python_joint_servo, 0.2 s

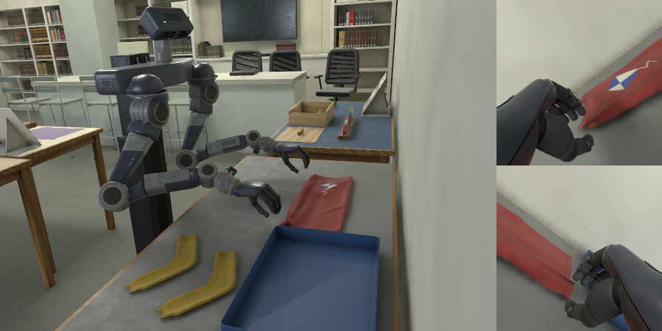R joints 102 35 -125 115 -23 -38 56, 488 -211 51, 54 0 -84, 84 0 54, 31, tips 15 24 124, 21 70 125, 4 70 125, -12 69 122, -28 72 110. L joints 63 -19 -46 114 21 -37 -36, 497 211 52, 54 0 -84, -84 0 -54, 30, tips 15 -24 124, 21 -69 125, 4 -70 125, -13 -70 122, -28 -72 109. Torso joints 549. Base. Camera 813 -1307 599, -32 89 -32, 94 32 -5
right.servo_j([1.780, 0.610, -2.184, 2.013, -0.399, -0.659, 0.972])
right.gripper.move(0.031)
right.move_thumb(0.015, 0.024, 0.124)
right.move_index(0.021, 0.070, 0.125)
right.move_middle(0.004, 0.070, 0.125)
right.move_ring(-0.012, 0.069, 0.122)
right.move_little(-0.028, 0.072, 0.110)
left.servo_j([1.095, -0.324, -0.803, 1.990, 0.362, -0.645, -0.625])
left.gripper.move(0.030)
left.move_thumb(0.015, -0.024, 0.124)
left.move_index(0.021, -0.069, 0.125)
left.move_middle(0.004, -0.070, 0.125)
left.move_ring(-0.013, -0.070, 0.122)
left.move_little(-0.028, -0.072, 0.109)
torso.move(0.549)
base.move(0.000, 0.000, 0.000)

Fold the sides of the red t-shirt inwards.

right.servo_j([1.682, 0.696, -2.131, 2.077, -0.321, -0.766, 0.999])
right.move_thumb(0.015, 0.023, 0.124)
right.move_ring(-0.013, 0.070, 0.122)
left.servo_j([1.129, -0.321, -0.850, 2.057, 0.274, -0.744, -0.548])
left.gripper.move(0.031)
left.move_index(0.021, -0.070, 0.125)
left.move_ring(-0.013, -0.069, 0.121)
left.move_little(-0.028, -0.072, 0.110)
